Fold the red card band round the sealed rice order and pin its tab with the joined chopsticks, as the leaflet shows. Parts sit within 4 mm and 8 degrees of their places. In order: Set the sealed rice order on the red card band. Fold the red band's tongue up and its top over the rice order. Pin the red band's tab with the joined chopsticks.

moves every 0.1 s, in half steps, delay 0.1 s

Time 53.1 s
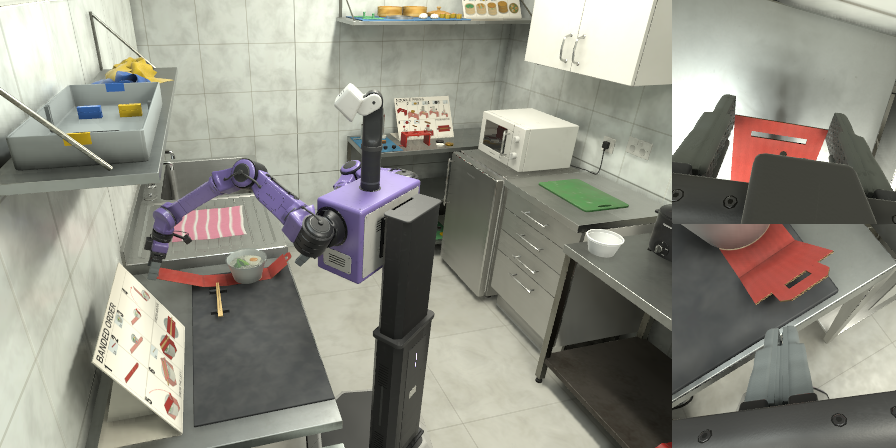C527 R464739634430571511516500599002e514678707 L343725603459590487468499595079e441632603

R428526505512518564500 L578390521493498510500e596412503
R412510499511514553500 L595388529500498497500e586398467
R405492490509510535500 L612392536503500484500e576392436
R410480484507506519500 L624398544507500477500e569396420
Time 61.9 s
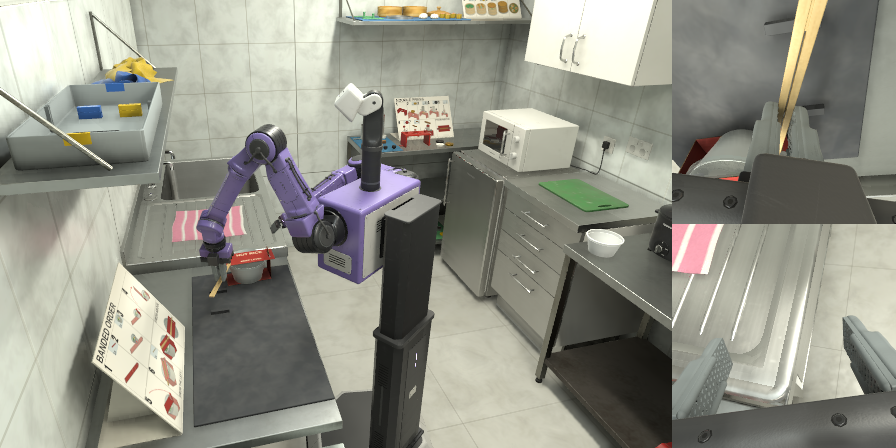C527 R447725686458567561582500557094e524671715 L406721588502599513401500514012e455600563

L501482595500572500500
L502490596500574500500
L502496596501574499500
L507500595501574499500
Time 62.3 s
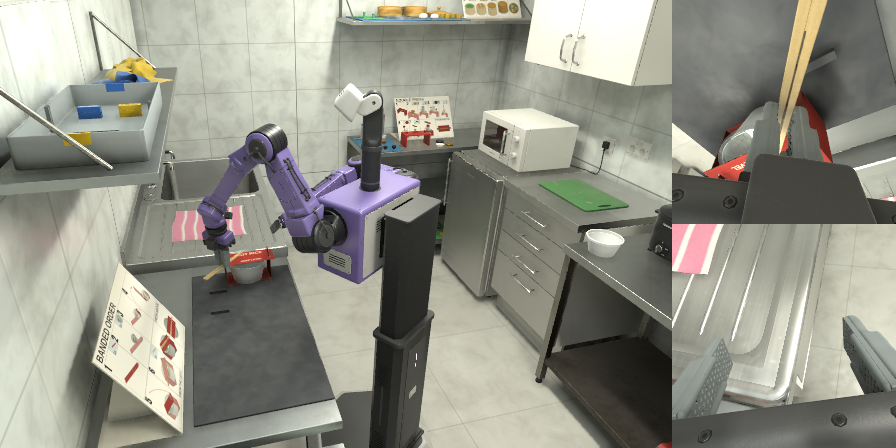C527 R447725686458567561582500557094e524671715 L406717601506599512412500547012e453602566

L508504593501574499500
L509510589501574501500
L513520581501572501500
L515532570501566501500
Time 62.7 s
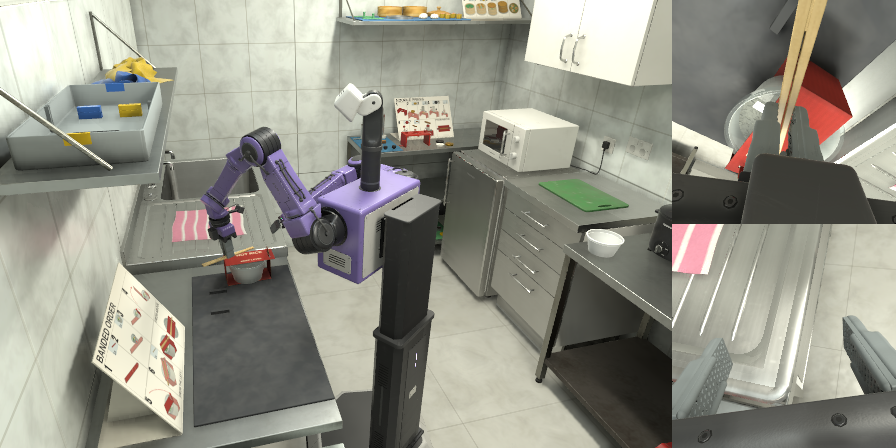C527 R447725686458567561582500557094e524671715 L407718616511599508438501578012e447606571

L518540549500548500500
L517542529501532499500
L513530512
hold
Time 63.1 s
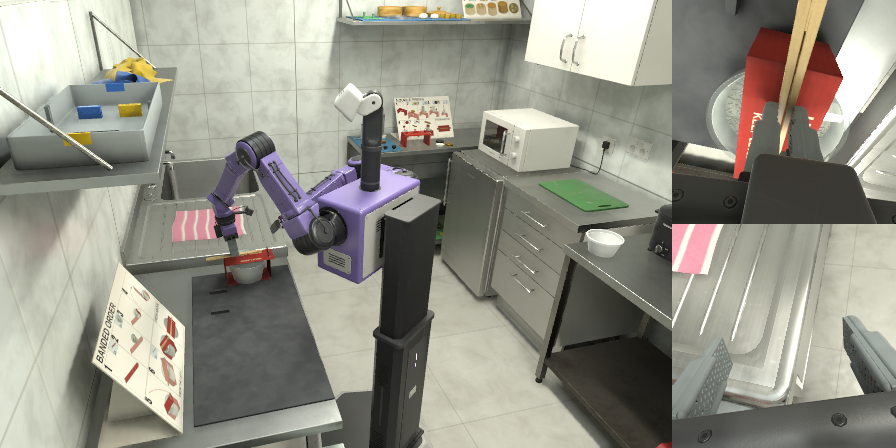C527 R447725686458567561582500557094e524671715 L410723625513599504464500593012e443611577

L503506500
hold
hold
hold
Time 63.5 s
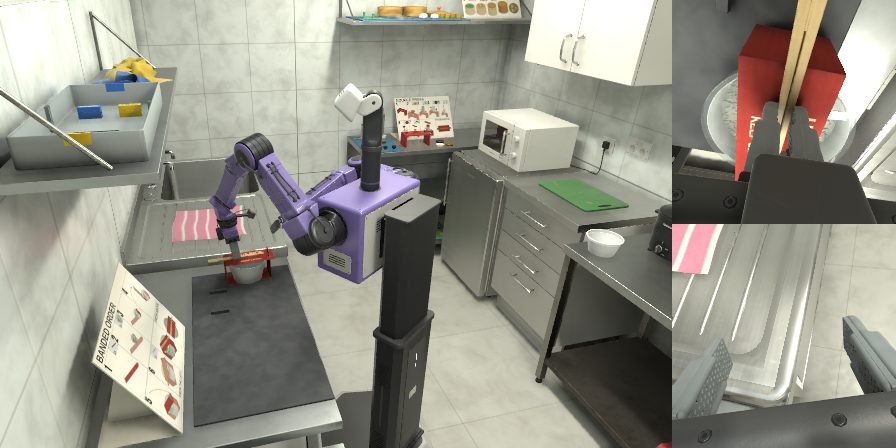C527 R447725686458567561582500557094e524671715 L411726626513599505467500594012e442612578

L507500501499500501500
L513502504
L523502507
L527502508
L530500511
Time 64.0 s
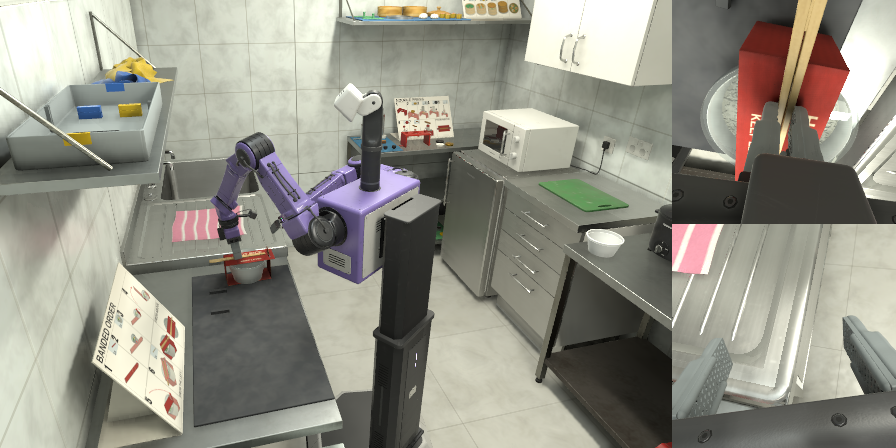C527 R447725686458567561582500557094e524671715 L413726626513599504467500594012e443611579

L535500512501498501500
L539500513
L543500515
L542500513500500500500
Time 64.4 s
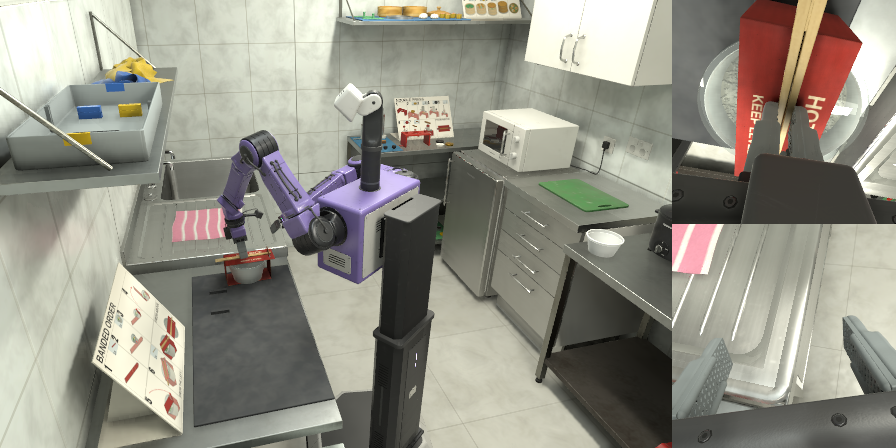C527 R447725686458567561582500557094e524671715 L418726628512599504467500594012e446610580

L538500515e510496507
L526502510
L516502506500500500518
hold
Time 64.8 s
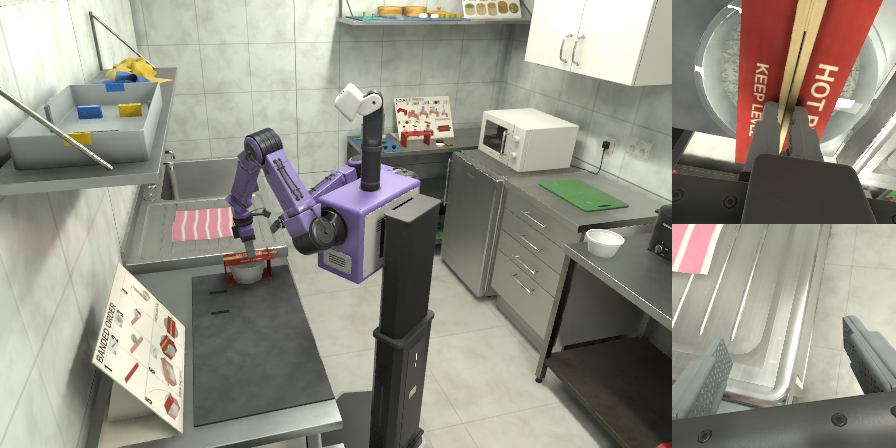C527 R447725686458567561582500557094e524671715 L424726630512599504467500594012e448609581

hold
hold
L500498500
L500486500
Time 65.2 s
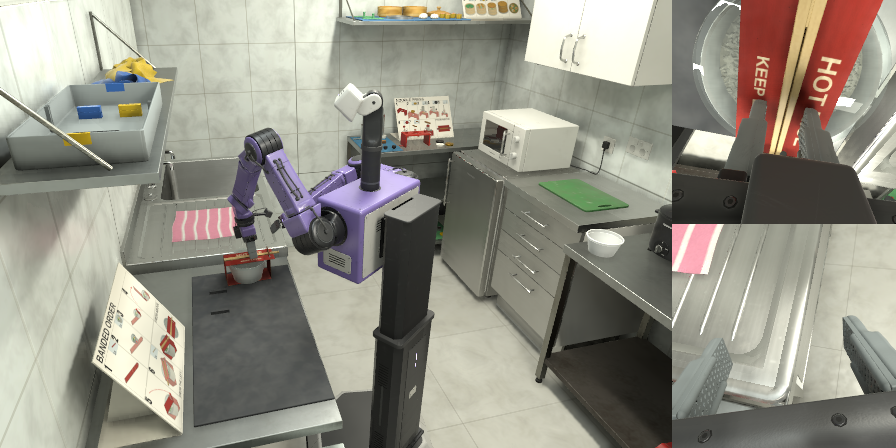C527 R447725686458567561582500557094e524671715 L425726630512599504467500594030e448609582

L499468499500500500512
L494436497
L487410494500500500538
L472394489
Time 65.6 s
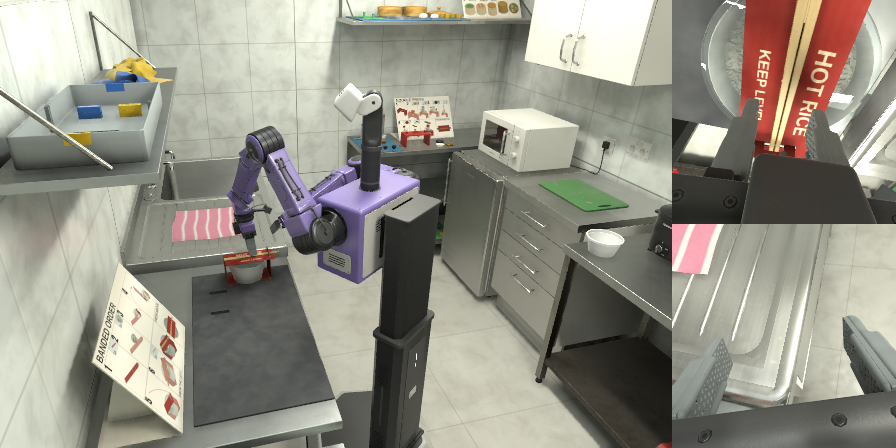C527 R447725686458567561582500557094e524671715 L424721630512599504467500594056e450607580

L458396484499500499522
L457414485
L463438488
L477466493
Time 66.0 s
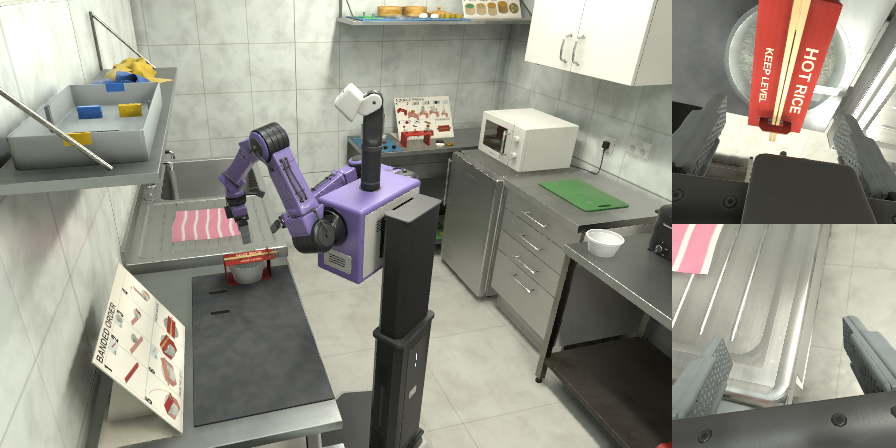C527 R447725686458567561582500557094e524671715 L418704628512599504467500594093e454602571

L490484496500500500500
L499494499
hold
hold
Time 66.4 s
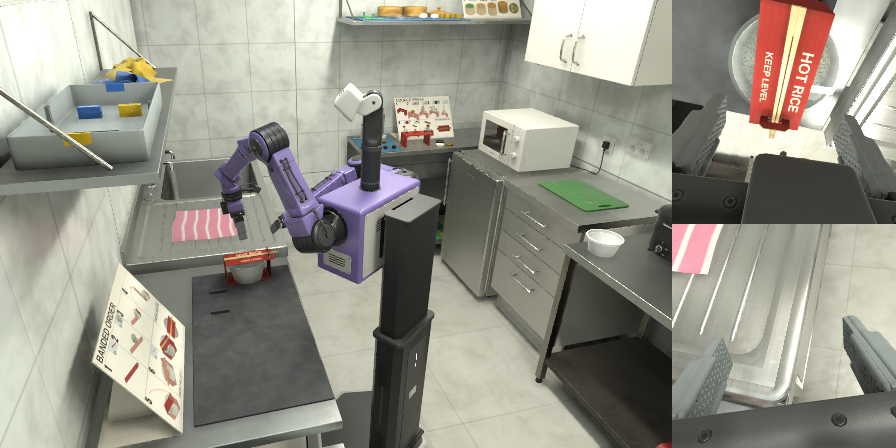C527 R447725686458567561582500557094e524671715 L417702628512599504467500594093e454602570

hold
hold
hold
hold
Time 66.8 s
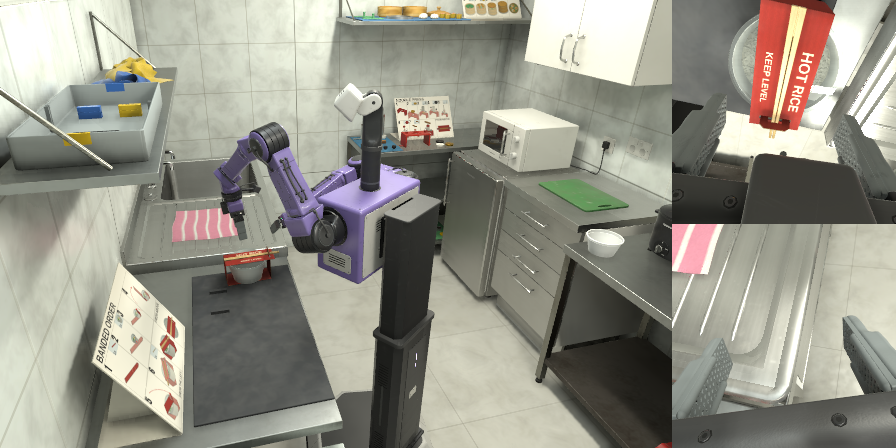C527 R447725686458567561582500557094e524671715 L417702628512599504467500594093e454602570

hold
hold
hold
hold
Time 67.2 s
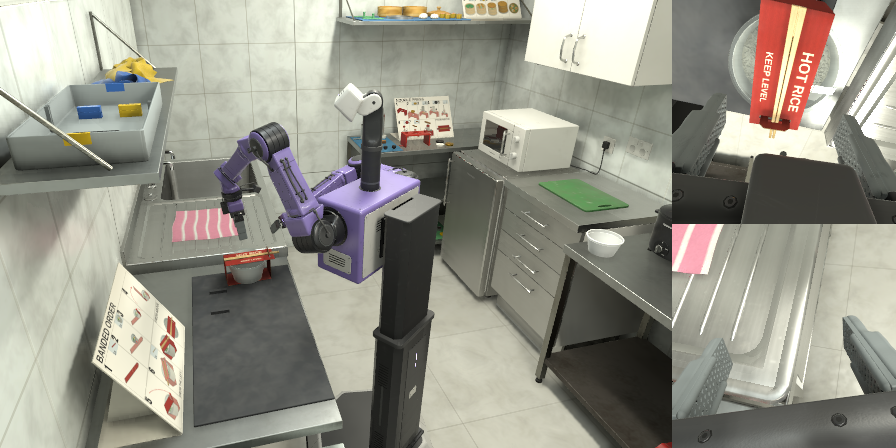C527 R447725686458567561582500557094e524671715 L417702628512599504467500594093e454602570

done
